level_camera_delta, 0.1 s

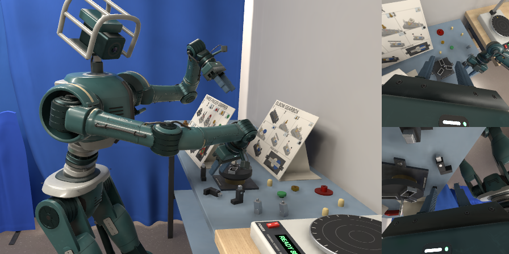R 109 479 1347, -38 82 43, -75 -1 -66, 42. L 155 208 1531, 63 71 -31, -43 -1 -90, 50. Base. Camera 580, 1 23 97, 100 -3 0

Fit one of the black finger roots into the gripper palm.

R501522501499499499500 B500500500
